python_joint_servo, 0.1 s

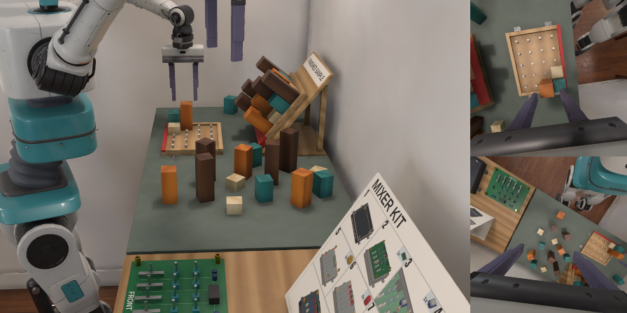R joints -22 139 46 92 -45 99 -145, 403 -278 392, 0 0 -100, 0 100 0, 128. L joints 114 40 -121 99 -73 73 -60, 478 212 121, 0 0 -100, -93 36 0, 58. Torso joints 394. Camera -79 -1379 675, 38 82 -42, 91 -42 1
right.servo_j([-0.385, 2.422, 0.808, 1.601, -0.777, 1.732, -2.533])
right.gripper.move(0.128)
left.servo_j([1.997, 0.692, -2.117, 1.721, -1.277, 1.271, -1.049])
left.gripper.move(0.058)
torso.move(0.394)

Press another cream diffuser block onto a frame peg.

left.servo_j([2.042, 0.800, -2.115, 1.724, -1.273, 1.339, -1.142])
